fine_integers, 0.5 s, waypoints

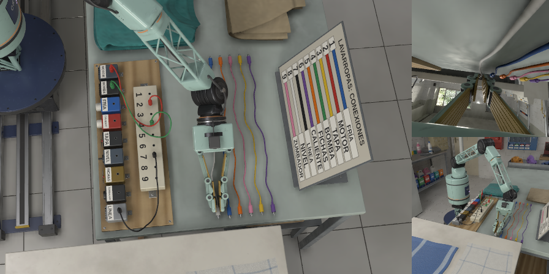R 786 -862 30, -2 -94 -34, 100 -3 1, 11. Base. Camera 645 -1232 1686, 7 33 -94, 99 -11 4
78635,-86197,3035,14881,14438,-10333,1109,0,0,0

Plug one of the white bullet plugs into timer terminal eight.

74267,-81989,13339,21580,12671,-8409,0,1,-11,3
